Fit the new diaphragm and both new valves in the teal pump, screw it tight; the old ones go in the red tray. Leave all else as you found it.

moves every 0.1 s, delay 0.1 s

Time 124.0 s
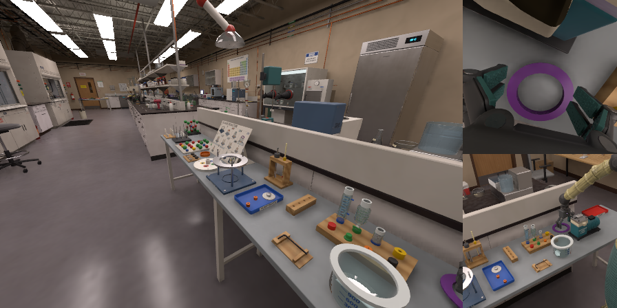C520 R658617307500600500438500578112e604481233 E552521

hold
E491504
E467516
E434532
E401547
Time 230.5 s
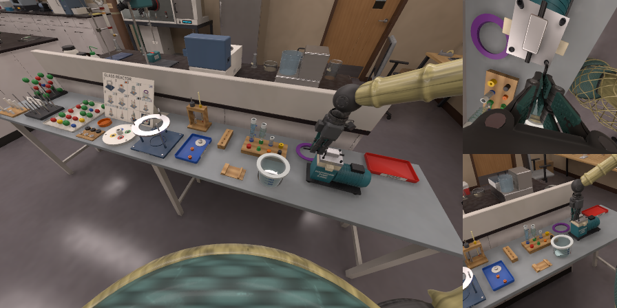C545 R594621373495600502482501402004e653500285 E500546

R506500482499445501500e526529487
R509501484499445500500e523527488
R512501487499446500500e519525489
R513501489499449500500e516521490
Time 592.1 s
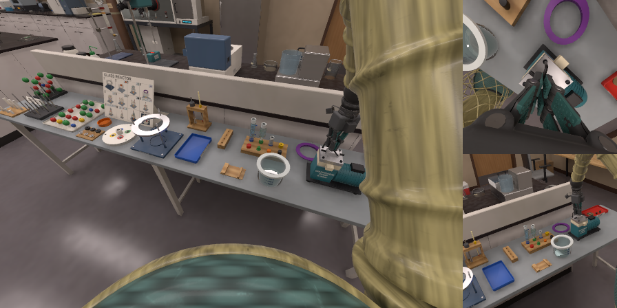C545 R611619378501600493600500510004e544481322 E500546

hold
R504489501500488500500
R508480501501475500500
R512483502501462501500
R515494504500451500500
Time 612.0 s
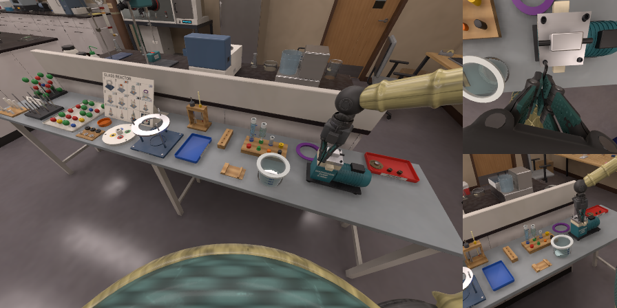C545 R597620364501600494577495436004e658503281 E500546

hold
hold
hold
hold
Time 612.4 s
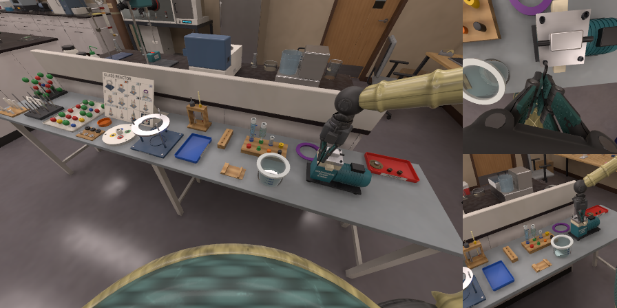C545 R597621364501600494575496434004e657503282 E500546

R496500505500519500500e493495506
R492500510500538500500e484487511
R492500514500547500500e478481513
R494501516501550500500e475479513
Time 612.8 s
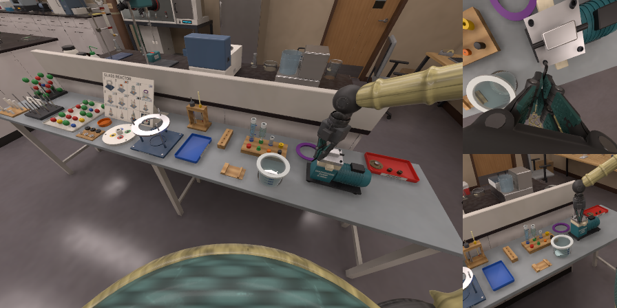C545 R595621367498600494547495412004e654501284 E500546

R497501516501550499500e475480512
R500501516501550499500
R503500516501550500500
R506500515501550500500
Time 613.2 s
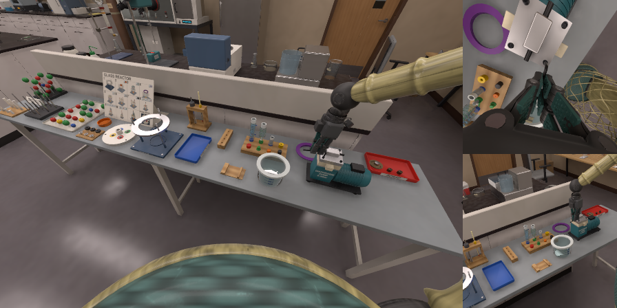C545 R594621374495600497474495404004e643492289 E500546

R509501513500550499500e470479509
R511501511500549499500e468480509
R511500509500544499500e469481507
R511500506500540499500e471483507
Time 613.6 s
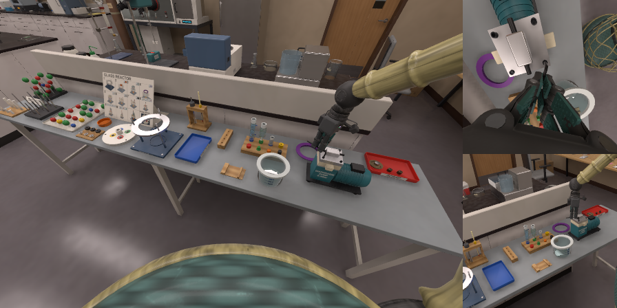C545 R599621379493600501416495446004e632484293 E500546

R511500504500538499500e471484506
R512500502500537499500e470485506
R512500500500537499500e470485506
R512500498500537499500e470486506
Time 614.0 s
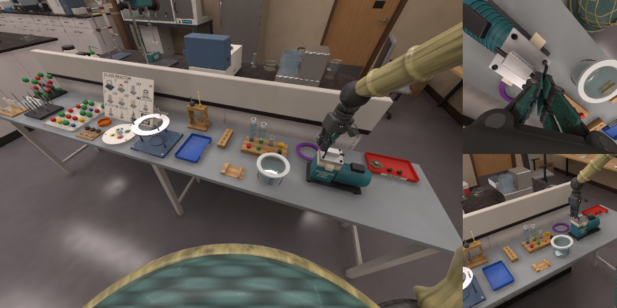C545 R604621381495600504400495501004e620478295 E500546

R511500497500537499500e468487507
R511500495499537499500e467488507
R510500493500537499500e467489507
R509500492500537499500e467490507
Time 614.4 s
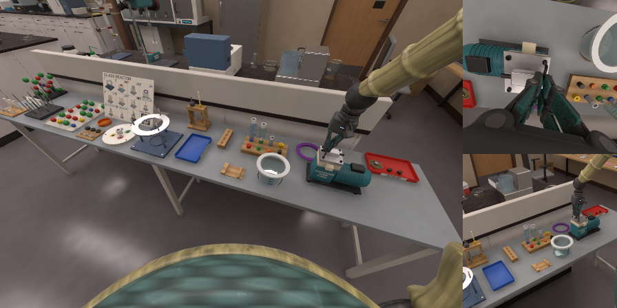C545 R609621379498600506416495554004e608472297 E500546

R508500491499538499500e466492508
R506500490499538500500e466494508
R505500489499538500500e465494508
R503500487499538500500e464495509
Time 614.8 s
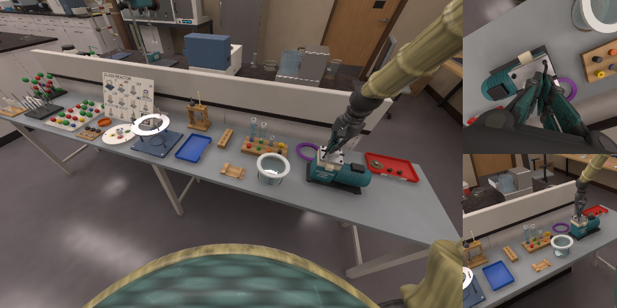C545 R613621375502600506464495593004e591468300 E500546

R501500487499538500500e464497509
R500500487499539500500e464498509
R498500487499539500500
R496500488499537501500
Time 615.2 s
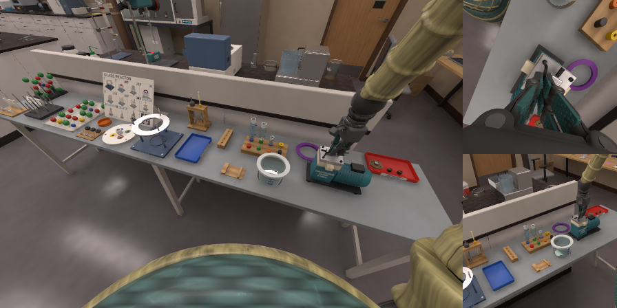C545 R613621370505600505512495599004e580467303 E500546

R496500491499529501500
R496500494499520501500
R497501495500516502500
R497501495500515502500
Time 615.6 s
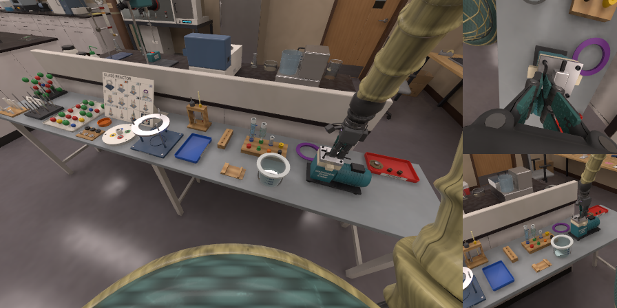C545 R612621367507600502546495589004e567467306 E500546

R496501496500515502500
R496500496500515501500
R496500496500515501500
R496501496500515502500
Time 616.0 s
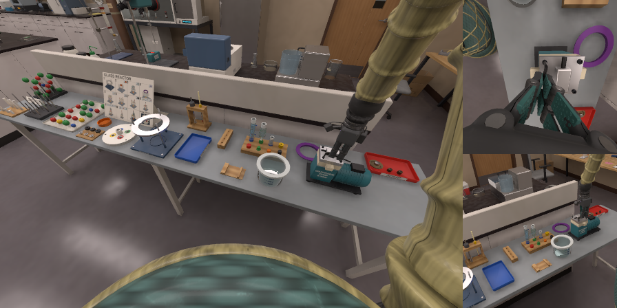C545 R611621365508600501561495579004e561468307 E500546

R495501496501515502500
R495501496501515502500
R495501496501516502500
R495501496500516502500
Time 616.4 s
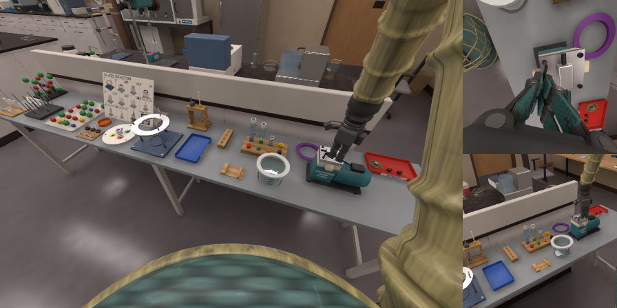C545 R610621364507600499575495566004e556469309 E500546

R495501497500516502500
R494501497501516501500
R500499500500498500500
hold
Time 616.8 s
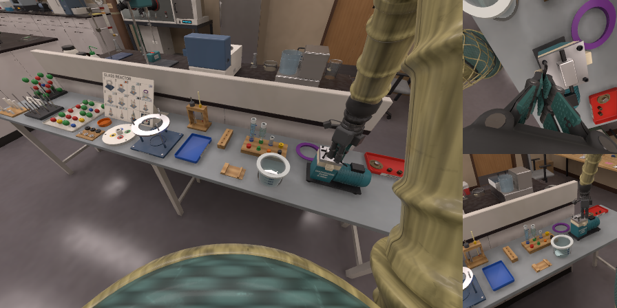C545 R609621363508600498584494553004e550470310 E500546

hold
hold
hold
hold
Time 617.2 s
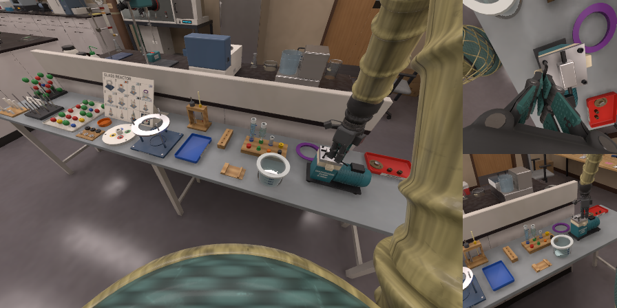C545 R609621363507600498581496558004e553470310 E500546

R500500500500498500500
R501499501500496500500
R501497500
R500495500
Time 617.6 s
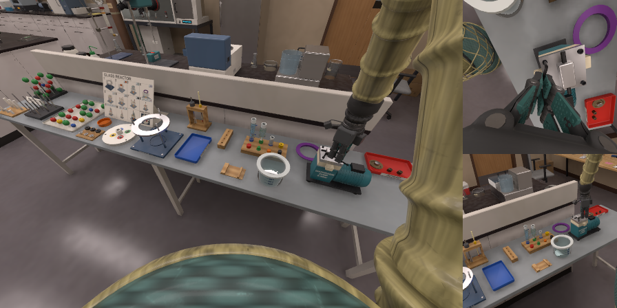C545 R609620363507600498579496561004e553469309 E500546

R500495500
R499497500
hold
hold
hold
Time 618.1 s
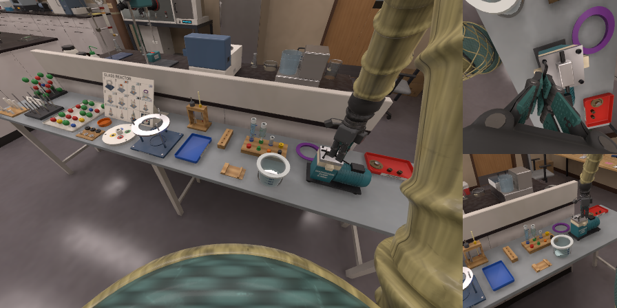C545 R609619363507600498579495561004e552469308 E500546

R503489502500488500500
R507481506501474501500
R510485511500459501500
R512495516500448501500
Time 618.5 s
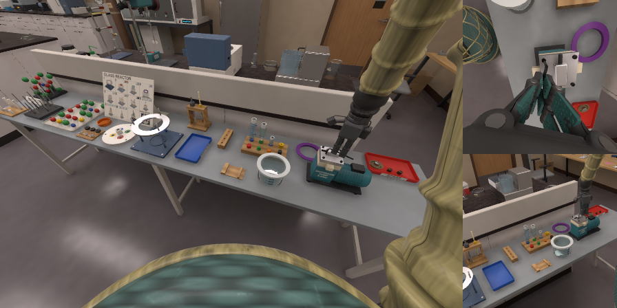C545 R612614365507600501561495579004e557466304 E500546

R512500522500443500500e564498487
R512501524500442500500
R510499524500443500500
R507499524500443500500
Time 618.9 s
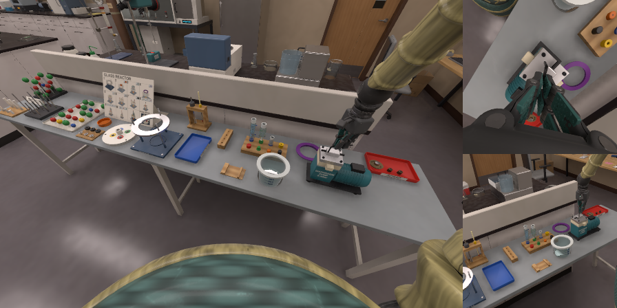C545 R617614376503600505469496595004e589466298 E500546

R504500524500442500500
R503500522500442500500e561520491
R501500518500442500500e560523491
R498500514500442500500e556525492
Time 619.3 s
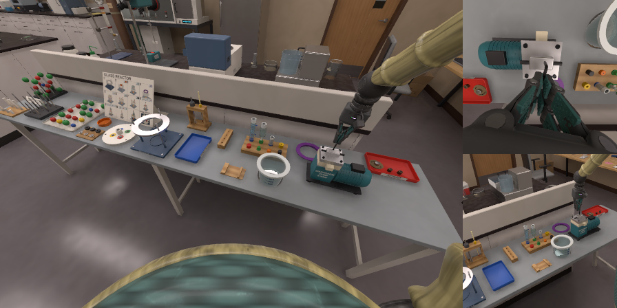C545 R618614384499600505412497547004e608471295 E500546

R496500510500442500500
R495500506500442501500
R494500501500443501500
R494500496500443500500
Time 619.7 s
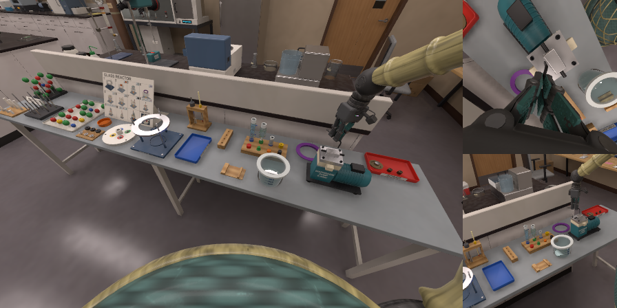C545 R617614388495600502412496453004e635485291 E500546

R492500491500442500500e535526489
R492501487499442500500e534527488
R495506483499442500500e532527489
R497511481499442500500e529526490
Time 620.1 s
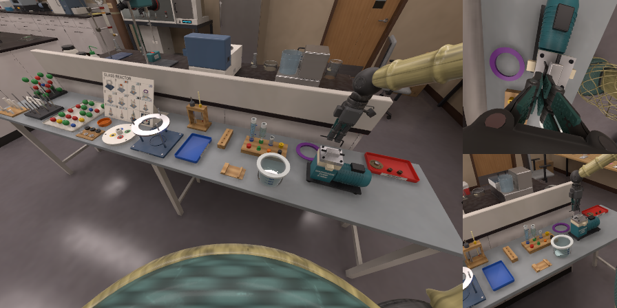C545 R614615383496600497479496402004e649496286 E500546

R500512481500442500500e527526489
R503509482500444500500e525524488
R505504485499452500500e521520488
R505501489499462500500e516516490
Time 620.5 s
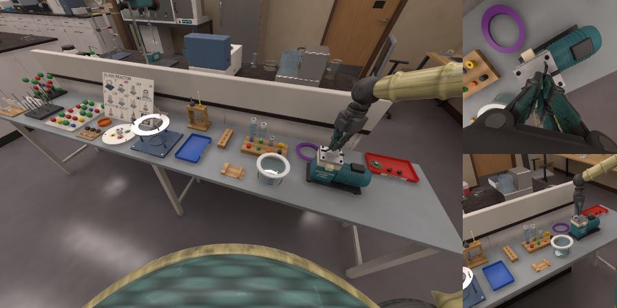C545 R615619376499600495550496414004e658505282 E500546

R504500494499474500500
R503499496500484500500
R501499498500493500500
hold
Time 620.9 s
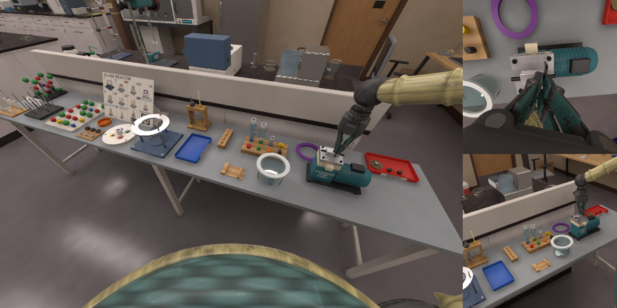C545 R617619373501600495577496436004e663510278 E500546

hold
hold
hold
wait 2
R504500501499498499500
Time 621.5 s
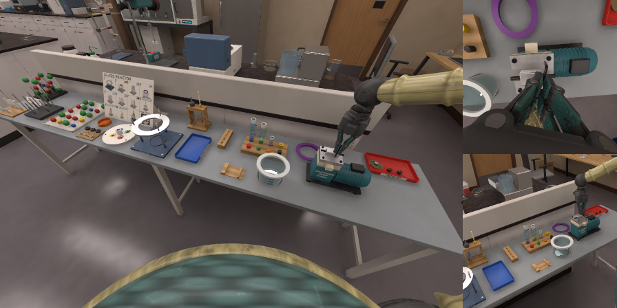C545 R617619374501600494577496436004e663510279 E500546

R508500502498496499500
R507500502
R503500501
R501500500
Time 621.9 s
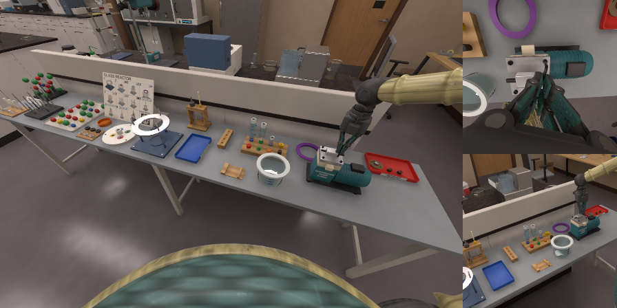C545 R620619374502600492579494439004e663510279 E500546

hold
hold
R499501500
R498503500500502501500
R498503500500503501500
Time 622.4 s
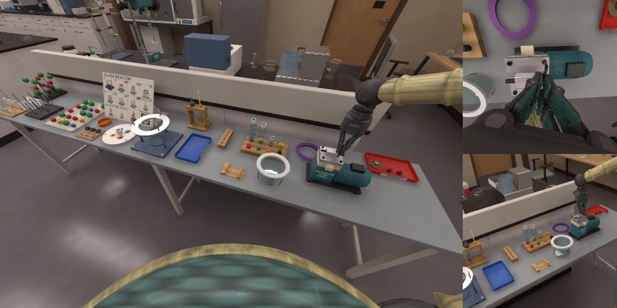C545 R620620374502600493579494439004e663510279 E500546

R498501500500503500500
R498501500499503500500
R498501501499504500500
hold
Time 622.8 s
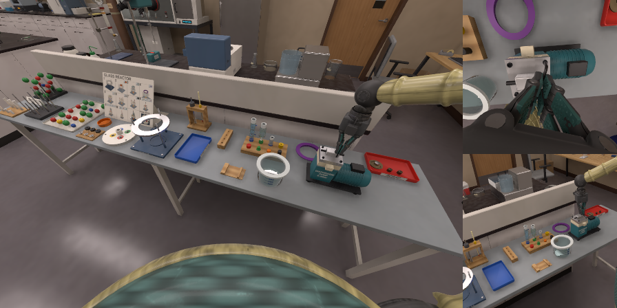C545 R619620375501600492576494435004e663510280 E500546

R499501500
hold
hold
R496501505500518500500e495497505
